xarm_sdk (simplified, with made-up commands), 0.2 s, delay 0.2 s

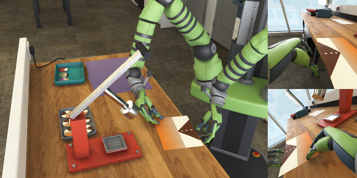R 523 -287 893, 0 77 -64, 100 2 3, 13, tips 16 19 147, 15 61 144, 6 33 82. L 479 -111 841, 41 -40 -82, -71 -70 -2, 48, tips 15 4 144, 15 -86 144, 6 -33 81. Camera 1420 60 1634, -76 -40 -52, -47 88 0
right.set_servo_cartesian([522.8, -287.4, 893.3, 177.5, -50.1, 93.1])
right.set_gripper_position(95)
right.move_thumb(16.2, 18.7, 146.6)
right.move_index(15.2, 61.1, 144.0)
right.move_middle(6.5, 32.8, 81.6)
left.set_servo_cartesian([478.6, -111.3, 841.1, -178.5, -34.9, -46.4])
left.set_gripper_position(347)
left.move_thumb(15.3, 3.8, 144.3)
left.move_index(15.3, -85.6, 143.6)
left.move_middle(6.4, -33.2, 81.1)

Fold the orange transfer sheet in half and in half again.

right.set_servo_cartesian([502.1, -266.4, 891.3, 177.6, -50.1, 91.0])
right.set_gripper_position(91)
right.move_thumb(9.2, 17.8, 145.6)
right.move_index(14.9, 60.4, 144.2)
right.move_middle(7.1, 33.2, 80.8)
left.set_servo_cartesian([478.8, -111.3, 841.1, -178.5, -34.9, -46.4])
left.set_gripper_position(345)
left.move_thumb(15.3, 3.6, 144.3)
left.move_index(14.8, -85.7, 143.7)
left.move_middle(6.4, -33.0, 81.1)
